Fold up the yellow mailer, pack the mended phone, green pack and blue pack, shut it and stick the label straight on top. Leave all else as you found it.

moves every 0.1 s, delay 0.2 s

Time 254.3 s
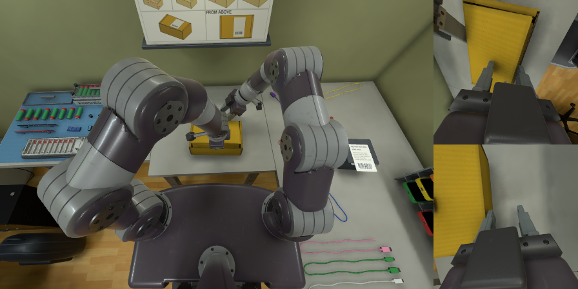C563 R510669370450587501494495600050e543566325 L503660334500596529498529404050e479546289 E500563

R525473506 L499511494479500501500
R537464499 L500509496485500500500
R547464484499502490500 L501505497491500499500
R554473470498505478500 L500502497
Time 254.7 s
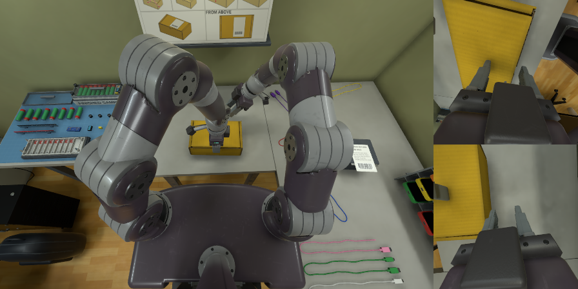C563 R520659372450587501494495600040e549559321 L502663332499600503498503400064e482546300 E500563

R556481465498507472500 L495495500
R554486467499507471500 L489488503
R547491479503505475500 L484482507
R538496493509504481500 L479481508500499500500
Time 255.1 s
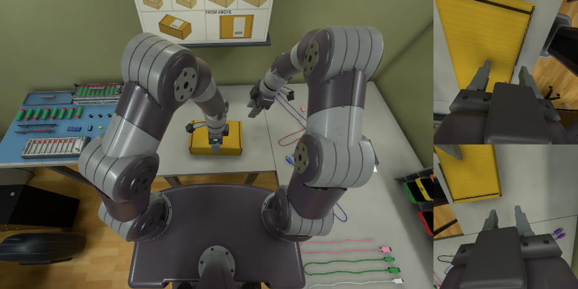C563 R543650360482598503502497600040e551544308 L500661333500600500498500400064e480545302 E500563

R524499509518503488500 L468483508500495499500
R511500522527502494500 L455485507500489498500
R503500529532500497500 L447487506499486497500
R500499531534500498500 L445488506499486497500
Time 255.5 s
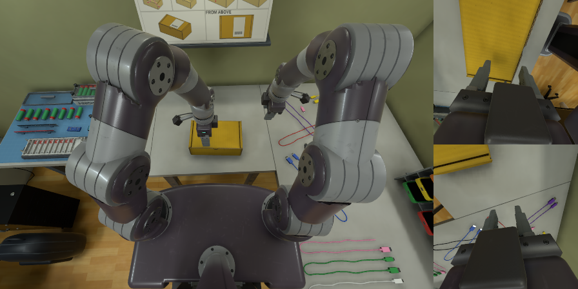C563 R554649362501596528505472596040e551541301 L487654336502600500506500400064e470540299 E500563

R501497531534500498500e500515502 L446489506500487498500e483496499
R505496530534500498500 L448489506500487498500e473494498
R516496517527500498500 L458491505499489498500e478497498
R530495502517501498500 L469494503499492499500e485499499
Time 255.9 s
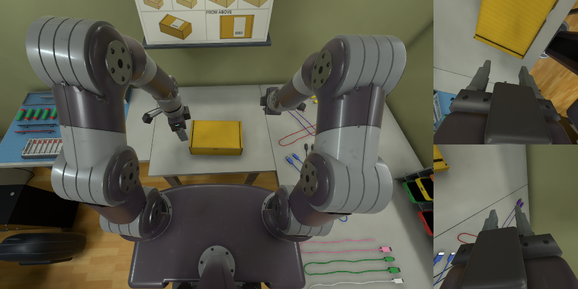C563 R555649376503572569503431572040e552546302 L465649339508600500526498403064e458536298 E500563

R546495489509503498500 L483496501e492500500
R559495481504504497500 L494498499e498500500
R566495477503504497500 Le500500501
R568495476503504497500
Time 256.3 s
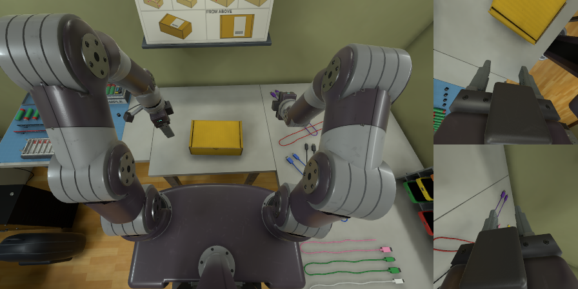C563 R573647373507560580503420560040e562548300 L457647340509600500532497405064e453536297 E500563

R567495474502504497500
R566495471502504497500
R561495464502505496500
R555495456502505496500
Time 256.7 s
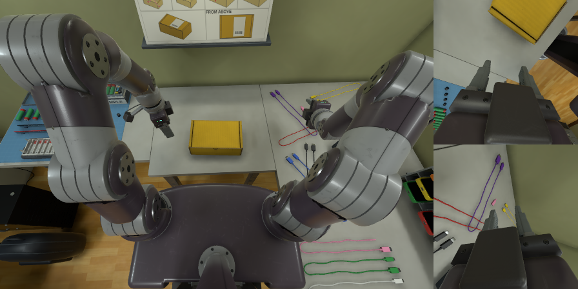C563 R598645364512557581503418557040e573548295 L456647340509600500532497405064e453536297 E500563

R546495447502505497500
R539495441502505497500
R535494438502504497500
R533495437502504497500
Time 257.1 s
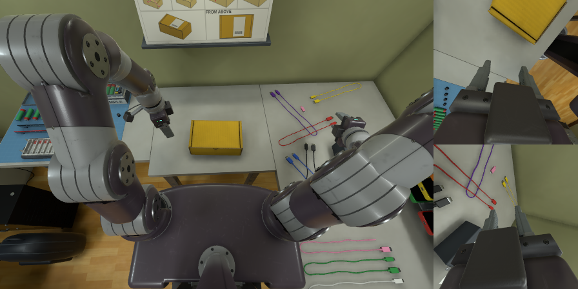C563 R621643341521552583503415553040e587548280 L456647341509600500532497405064e453536297 E500563

R531496438502505497500
R530497443501505496500
R524503465501503497500
R516511492 L499500500
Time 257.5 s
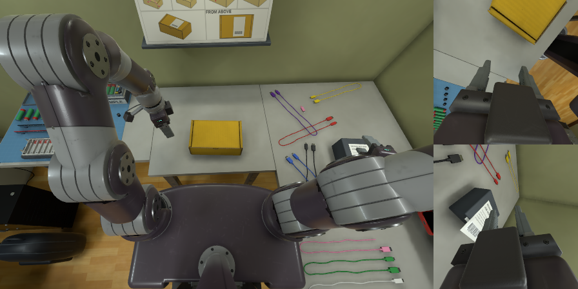C563 R633641319527549583503413550040e592548268 L456647341509600500532497405064e453536298 E500563

R508510504
R502504503
hold
hold
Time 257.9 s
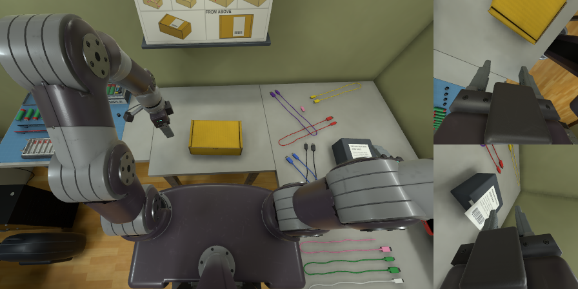C563 R639644314529548583502413549040e597552263 L456648341509600500532497405064e453536297 E500563

hold
hold
B497500500
B487502498
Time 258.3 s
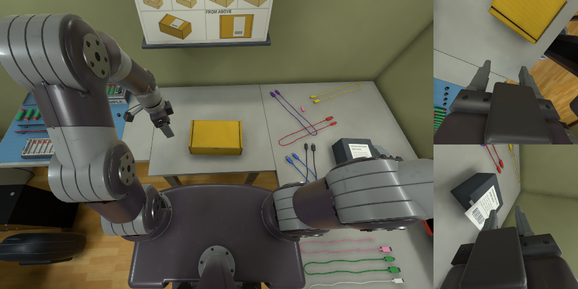C563 R639644314529548583502413549040e597552264 L456648341509600500532497405064e453536298 E500563

B471504497
B457506495
B449506495
B449506494
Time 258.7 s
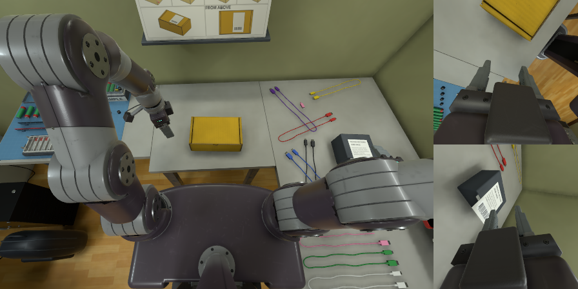C563 R639645313529548583502413550040e597552261 L456648339509600499532497405064e453536295 E500563

B457505495
R500501505 B471504497
B488502499
hold
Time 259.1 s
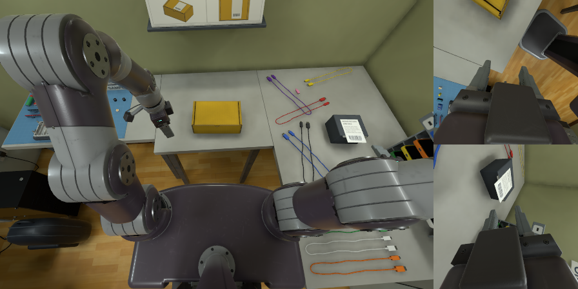C563 R639644315529547583502413549040e597552266 L456647342509600500532497405064e453536300 E500563

hold
hold
hold
hold
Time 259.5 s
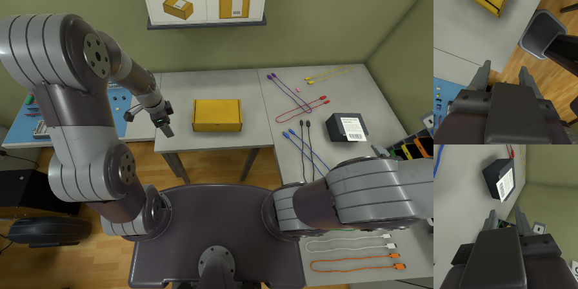C563 R639645314529548583502413550040e597552263 L456648340509600499532497405064e453536297 E500563

hold
hold
hold
R501507507
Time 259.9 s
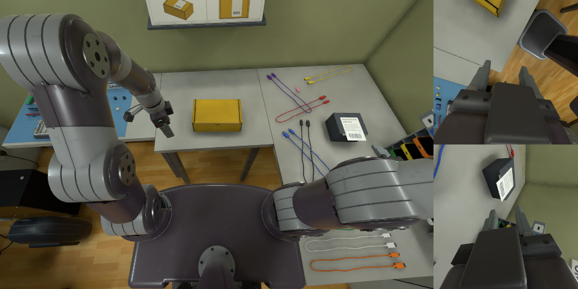C563 R639644314529548583502413549040e597552264 L456647341509600500532497405064e453536298 E500563

R503514514
R505519519500499500500
R505521522
R505523523
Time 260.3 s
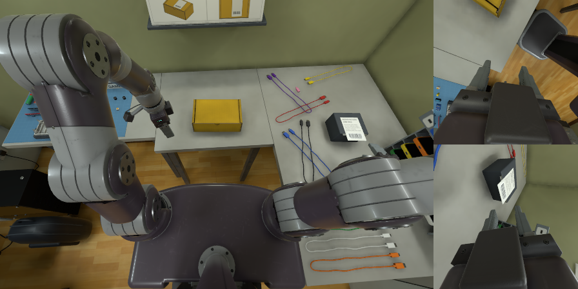C563 R640648319529548583502413549040e599555266 L456647341509600500532497405064e453536298 E500563

R505522522
R504517521499500500500
R503513520
R502508519
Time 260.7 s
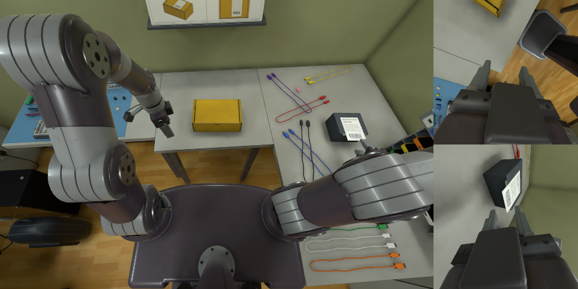C563 R643659329528548583501413550040e605565275 L456647341509600500532497405064e453536298 E500563

R502504517
R502501515
R501501514
R500500508
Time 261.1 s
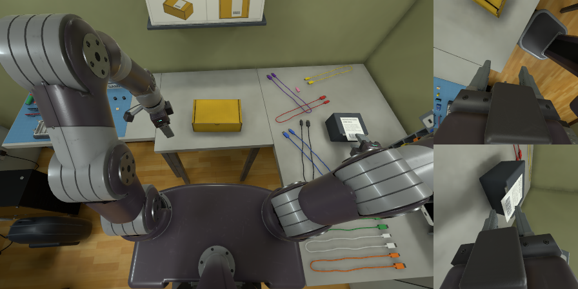C563 R644662337528549583501414551040e606568281 L456648341509600500532497405064e453536298 E500563

hold
R500498499
hold
hold
hold
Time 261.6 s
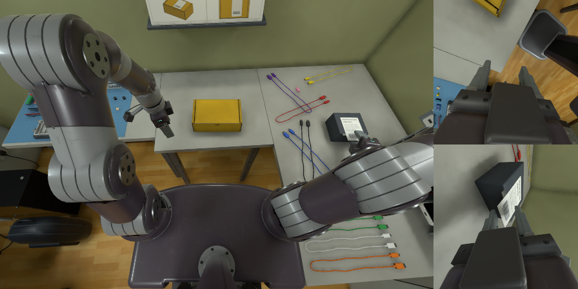C563 R645662340528549583501414551040e606569282 L456648341509600500532497405064e453536298 E500563

R499498499
hold
hold
hold
R499499499501499500460
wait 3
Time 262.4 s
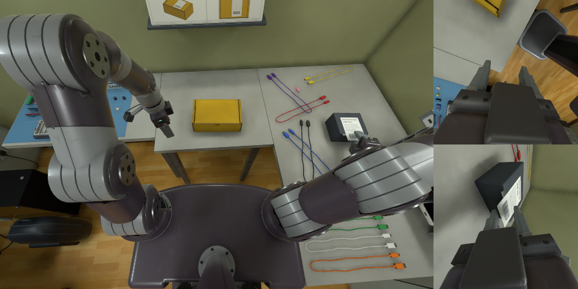C563 R645662339527549583501413550019e606569282 L456648341509600500532497405064e453536298 E500563

R499507497497500500500
hold
R498503496
R498495494
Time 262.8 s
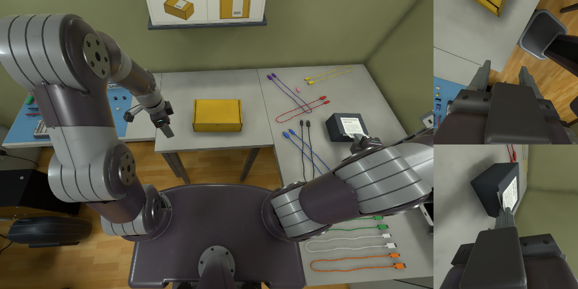C563 R645660340528546584501412548001e607569282 L457648341509600500532497405064e454536298 E500563

R498483490
R497466486
R491456491
R483452499
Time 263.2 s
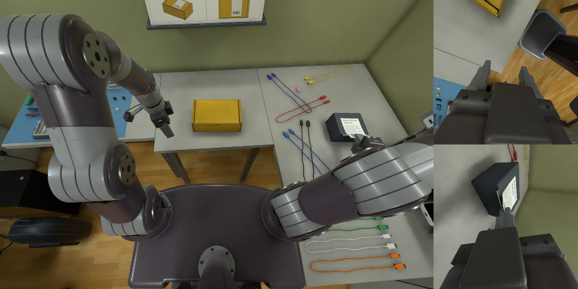C563 R644658338528548583501413549000e604565280 L456648340509600499532497405064e453536297 E500563

R471460513
R456478529
R447492539
R444498542
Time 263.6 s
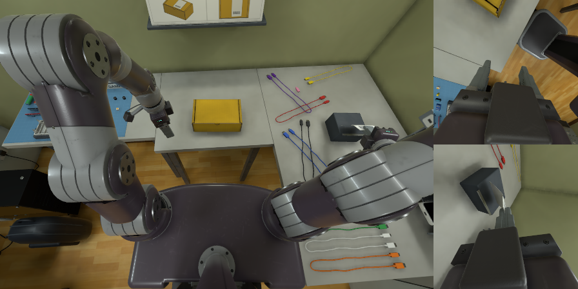C563 R636639340528549583501414550000e588548280 L456647341509600500532497405064e453536298 E500563

R444499541499499500500
R444498540
R444498541500499501500
R444498541
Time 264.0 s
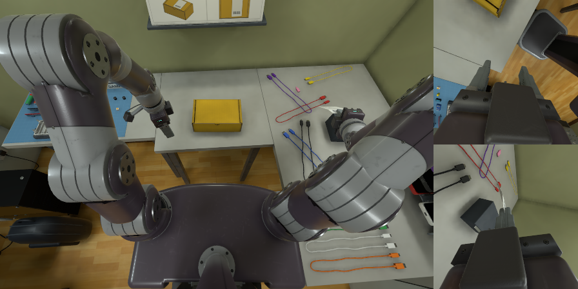C563 R613638357528550582501414552000e574547289 L456648341509600500532497405064e453536297 E500563

R442498537
R438498532
R435498522499499500500
R432498510499498501500
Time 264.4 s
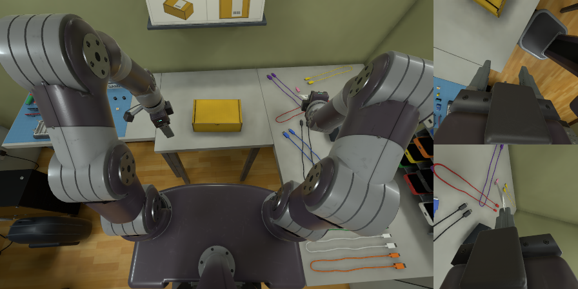C563 R589638374528550582501415552000e560547296 L456648341509600500532497405064e453536297 E500563

R431499500
R431499493
R431499490
R432499489499499500500
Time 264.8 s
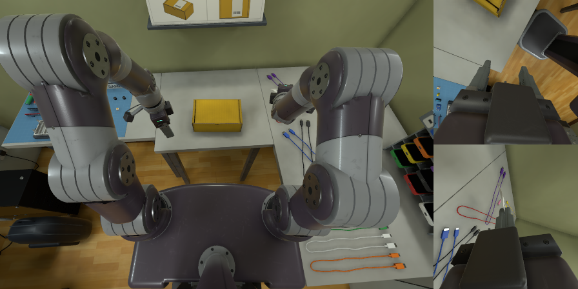C563 R565637378527551582501415553000e549546297 L456648341509600500532497405064e453536297 E500563

R432499489
R432499489499499501500
R433499489
R436498489
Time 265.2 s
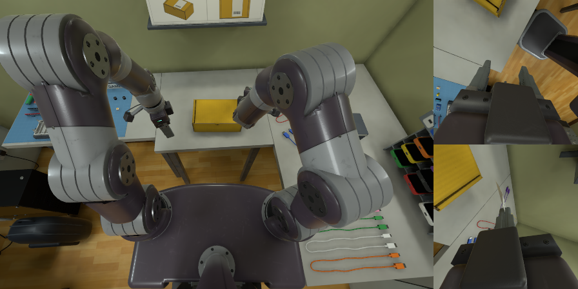C563 R533637372527552581500416554000e530546296 L456648341509600500532497405064e454536297 E500563

R448501493497499500500
R468506500492499500500
R485507503492499501500
R495504502
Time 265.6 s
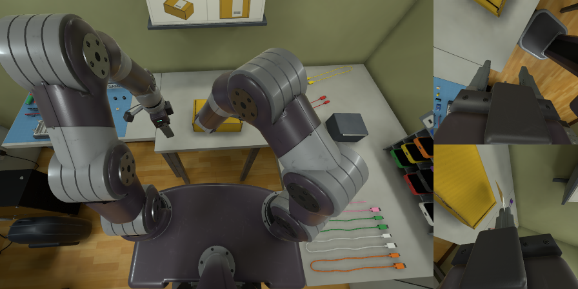C563 R509638369527555579500418557000e518548296 L457648341509600500532497405064e454536298 E500563

hold
hold
hold
hold
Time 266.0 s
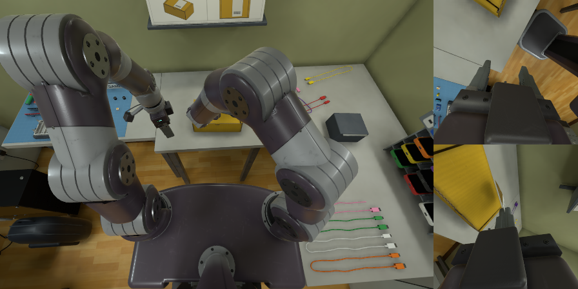C563 R506639370527559576500421561000e517548296 L457648341509600500532497405064e454536297 E500563

hold
R502499500
hold
hold
hold
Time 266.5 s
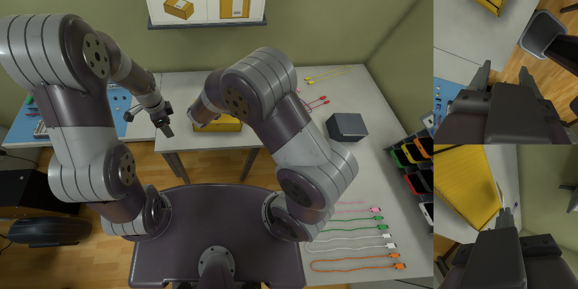C563 R507639370526559576500421561000e518548296 L457648341509600500532497405064e454536297 E500563

R500505504
R500510509
R501513507
R501513501499500500500
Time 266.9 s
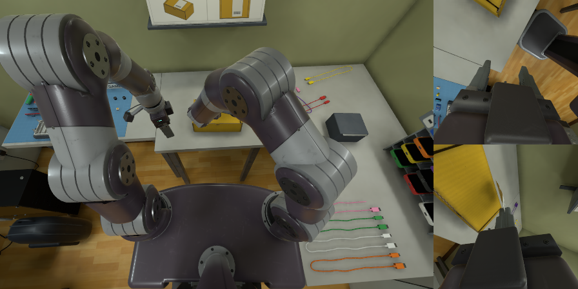C563 R507642372526559576500421561000e517550299 L457648341509600500532497405064e454536298 E500563

R501514494498500500500
R500514489497500500500
R500516487496500500500
R501518488496500500500
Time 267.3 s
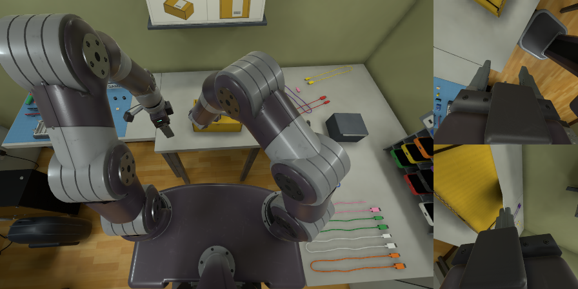C563 R507648371527561574500423564000e515553300 L457648341509600500532497405064e454536297 E500563

R501518490496500501500
R501517491497500501500
R501515493497500500500
R501512495497500500500
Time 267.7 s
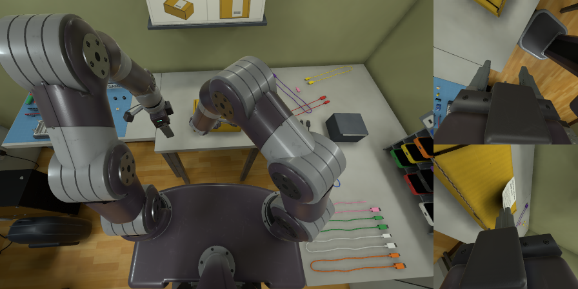C563 R507655367526565571501426567000e513555301 L457648341509600500532497405064e454536297 E500563

R501507496
hold
hold
hold
